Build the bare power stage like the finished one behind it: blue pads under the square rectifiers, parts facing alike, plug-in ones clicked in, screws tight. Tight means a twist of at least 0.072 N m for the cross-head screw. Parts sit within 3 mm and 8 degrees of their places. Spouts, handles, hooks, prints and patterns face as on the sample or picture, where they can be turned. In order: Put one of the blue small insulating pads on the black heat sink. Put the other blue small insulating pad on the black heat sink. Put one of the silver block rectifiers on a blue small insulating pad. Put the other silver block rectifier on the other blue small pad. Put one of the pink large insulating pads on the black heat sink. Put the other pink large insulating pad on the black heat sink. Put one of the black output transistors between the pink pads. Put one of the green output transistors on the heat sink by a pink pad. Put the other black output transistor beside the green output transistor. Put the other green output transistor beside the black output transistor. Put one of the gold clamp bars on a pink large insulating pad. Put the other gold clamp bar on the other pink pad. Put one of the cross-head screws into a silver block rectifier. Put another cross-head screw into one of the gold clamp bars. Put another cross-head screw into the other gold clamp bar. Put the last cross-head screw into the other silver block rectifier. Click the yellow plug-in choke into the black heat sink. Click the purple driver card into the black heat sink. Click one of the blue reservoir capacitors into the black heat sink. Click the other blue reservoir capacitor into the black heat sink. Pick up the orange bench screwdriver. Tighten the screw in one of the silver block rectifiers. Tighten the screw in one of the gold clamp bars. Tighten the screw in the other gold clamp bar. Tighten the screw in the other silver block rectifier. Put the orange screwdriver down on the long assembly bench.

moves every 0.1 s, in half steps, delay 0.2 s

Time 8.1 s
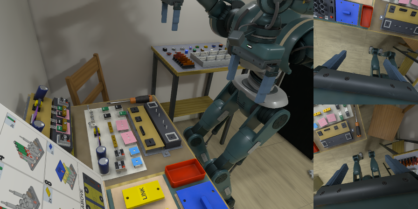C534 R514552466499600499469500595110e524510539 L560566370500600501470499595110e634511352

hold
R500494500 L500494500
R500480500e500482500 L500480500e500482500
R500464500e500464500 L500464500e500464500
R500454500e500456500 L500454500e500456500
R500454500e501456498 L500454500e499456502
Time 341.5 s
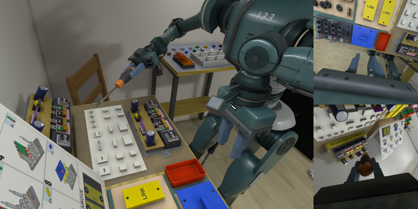C534 R477587421447526419576472441032e534574535 L544583332501600500465500594034e605534289

R507544538496522520500e650594445
R512554548499528523500e668582428
R518556550502530521500e660554419
R522560549505532518500e644528416
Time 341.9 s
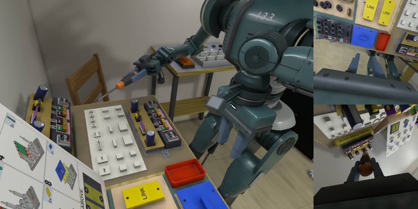C534 R478594428434517427570480432032e561594527 L544582332500600500465500594034e605534289

R526564550507534517500
R528568549508532515500
R533570548509532511500
R532570546508528509500e564488445
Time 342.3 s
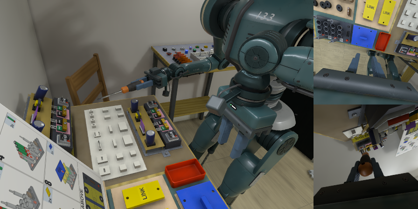C534 R483608440416508446554492416032e593601509 L544582332500600500465500594034e605534289

R524566535506522506500e534492471
R515554519505514504500e507498492
R506540508e492502504
R499524502e489504509
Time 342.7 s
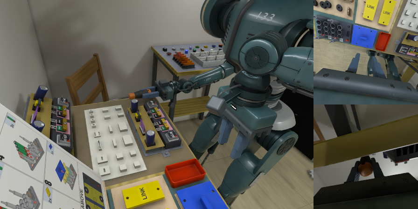C534 R489623449407504464536500407032e607599498 L544583332501600500465500594034e605534289

R499510497e494504506
R501502498e497502503
Re499500502
hold
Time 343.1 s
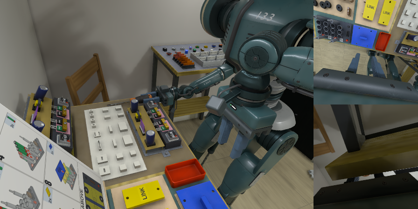C534 R490629450406504467533501406032e606599498 L544583332501600500465500594034e605534289

R500500500501500498520
hold
hold
R500500500
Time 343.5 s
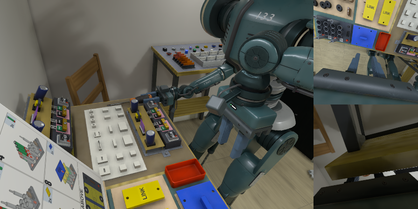C534 R490629450406505467533501406036e606599498 L544582332500600500465500594034e605534289

hold
hold
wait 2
R500492500
R500480500e502496507
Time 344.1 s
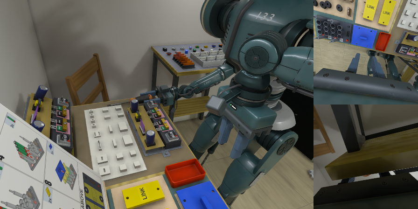C534 R490629450406505467533501406052e606599498 L544582332500600500465500594034e605534289

R499464502e505492510
R498444508e513488506
R495430515e518486502
R491426522
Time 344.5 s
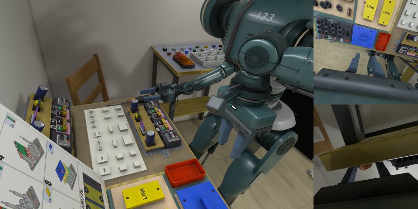C534 R490623451406505467533501406052e607598499 L544582332501600500465500594034e605534289

R490436524
R494456519
R496476511
R497490503
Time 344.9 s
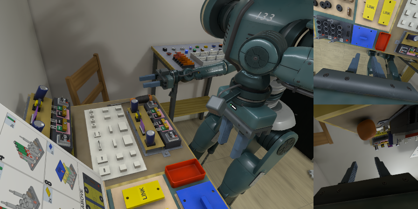C534 R489609455406505467533501406052e611596498 L544582332500600500465500594034e605534289

hold
R500500500
hold
hold
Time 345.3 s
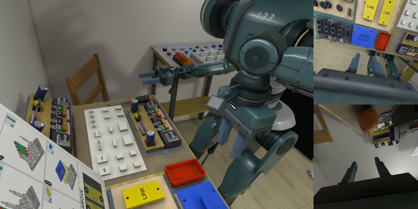C534 R488607456406505467533501406052e611596497 L544582332500600500465500594034e605534289

hold
hold
hold
hold
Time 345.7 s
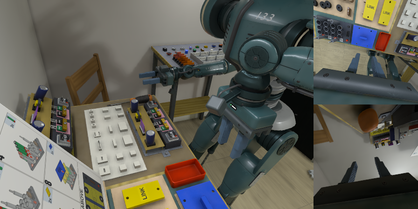C534 R488607456406505467533501406052e611596498 L544582332500600500465500594034e605534289

hold
hold
hold
hold
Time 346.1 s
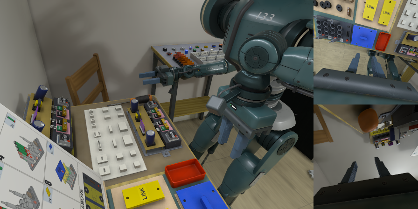C534 R488607456406505467533501406052e611596498 L544582332500600500465500594034e605534289

done
